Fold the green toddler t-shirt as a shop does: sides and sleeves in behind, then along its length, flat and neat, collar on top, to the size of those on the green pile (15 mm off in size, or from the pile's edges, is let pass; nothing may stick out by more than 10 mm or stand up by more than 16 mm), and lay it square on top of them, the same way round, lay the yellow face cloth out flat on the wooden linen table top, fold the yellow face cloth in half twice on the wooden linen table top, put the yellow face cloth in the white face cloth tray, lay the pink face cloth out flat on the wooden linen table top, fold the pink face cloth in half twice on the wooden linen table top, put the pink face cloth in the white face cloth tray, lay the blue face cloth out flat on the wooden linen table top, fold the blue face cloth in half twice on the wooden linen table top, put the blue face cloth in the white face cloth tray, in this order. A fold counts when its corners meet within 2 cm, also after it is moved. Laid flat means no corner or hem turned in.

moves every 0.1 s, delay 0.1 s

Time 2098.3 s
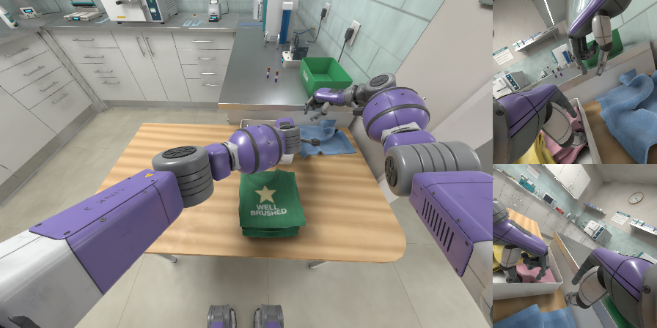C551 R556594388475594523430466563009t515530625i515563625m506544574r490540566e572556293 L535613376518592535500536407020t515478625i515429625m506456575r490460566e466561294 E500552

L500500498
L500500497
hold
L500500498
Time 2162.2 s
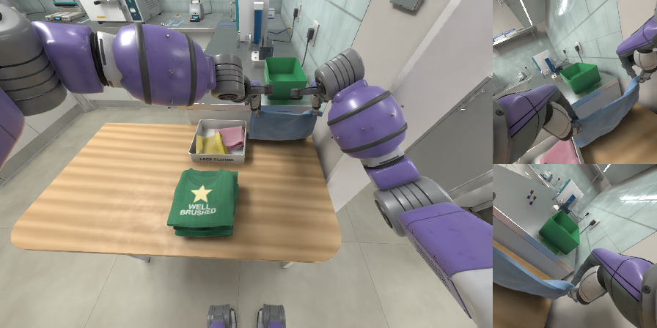C551 R551576370522596518515479597000t515539624i517556625m507545562r490543556e572572283 L503576367524596517483521404000t515460623i516443625m506455563r490456556e424516301 E500552

R495466491509496504500 L493467493508500499500
R496468490509495504500 L493468493508500499500
R496469490508495504500 L493469492507500499500
R495471490508496504500 L492471491507500500500
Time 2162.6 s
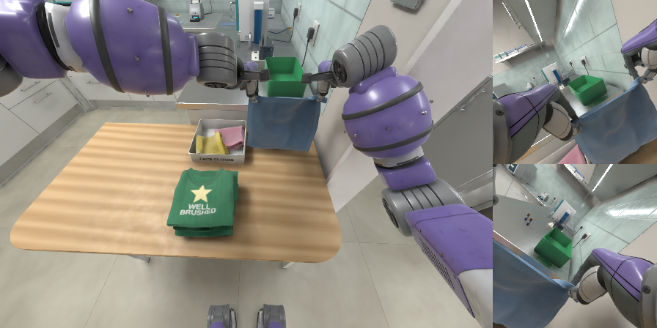C551 R549562366515594531510468594000t515539624i517556625m507545562r490543556e575571282 L500562365525593528484533407000t515460623i516443625m506455563r490456556e418510297 E500552

R495473490508496504500 L493473491507500500500e488487491
R495475488507496503500 L492474491508499499500
R495477488507496503500 L493477490507500499500
R495478488507497503500 L493479489507500499500i501507498
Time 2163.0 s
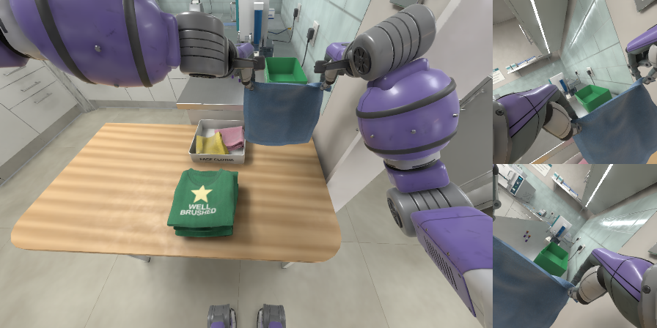C551 R547551362508591541507458591000t515539624i517556625m507545562r490543556e577571281 L497551362525589538485542411000t515460623i516443625m506455563r490456556e412506294 E500552

R494479487507497503500 L493479488507500499500
R495480487506497502500 L493481488506500499500
R495483488506497502500 L493483489505500500500e492493492
R496484488505497502500e505499498 L494484489505500500500e492492492
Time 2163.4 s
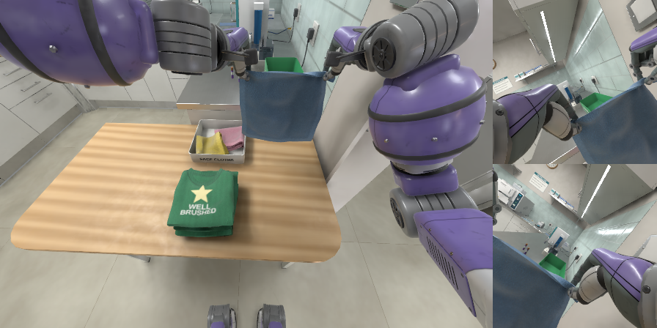C551 R544542357503586550505450586000t516539624i517556625m507545562r490543556e578571280 L494542357527585546485550415000t515460623i516442625m506455563r490456556e407504291 E500552

R495486488505497502500e505499498 L495486489505500500500e492494493
R496487490504498501500 L495487490504500499500
R497491492503498501500 L496491492503499499500
R498494495502499501500 L497494496
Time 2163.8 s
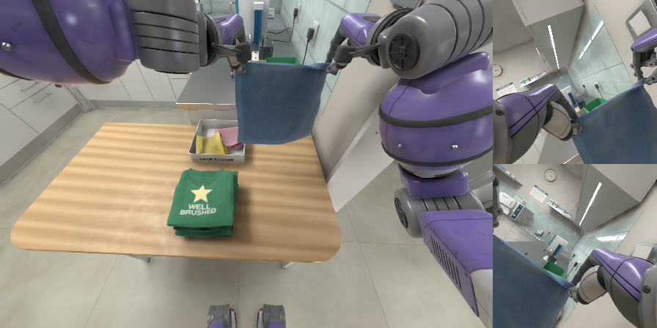C551 R542536353499583556503444583000t516539624i517556625m507545562r490543556e579570280 L492536353527581552486556419000t515460623i516442625m506455563r490456556e403502287 E500552

L499498499501500500500
hold
L500500500
hold
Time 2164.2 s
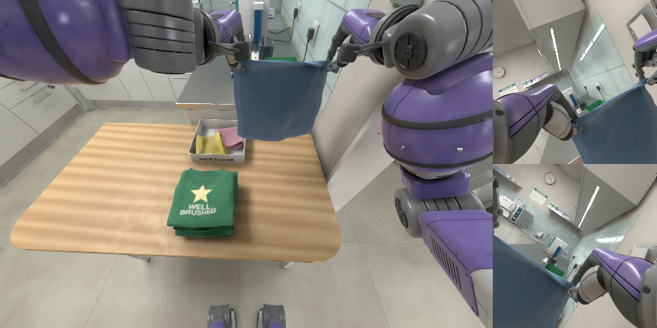C551 R542535352498582557503443582000t516539624i517556625m507545562r490543556e579570280 L492535352527581553486557419000t515460623i516442625m506455563r490456556e403502287 E500552

hold
hold
hold
hold
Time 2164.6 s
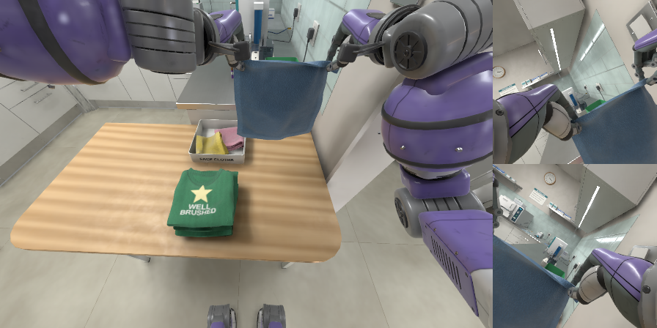C551 R542535352498582557503443582000t516539624i517556625m507545562r490543556e579570280 L492535352527581552486557419000t515460623i516442625m506455563r490456556e403502287 E500552

hold
hold
hold
hold
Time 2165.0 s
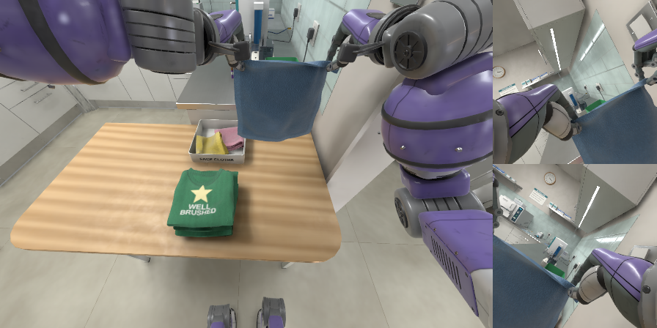C551 R542535352498582557503443582000t516539624i517556625m507545562r490543556e579570280 L492535352527581552486557419000t515460623i516442625m506455563r490456556e403502287 E500552

hold
hold
B500501500
B500505500
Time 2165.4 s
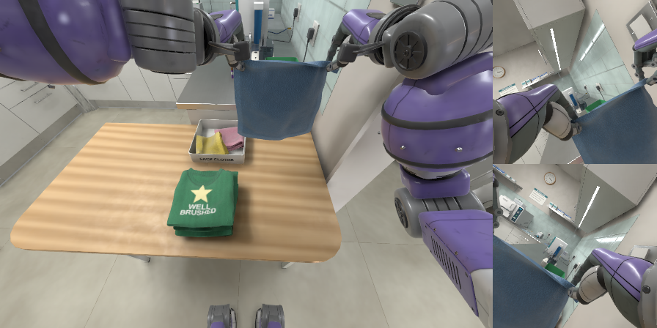C551 R542535352498582557503443582000t516539624i517556625m507545562r490543556e579570280 L492535352527581552486557419000t515460623i516442625m506455563r490456556e403502287 E500552

B500509500
B499513500
B499516500
B499520500
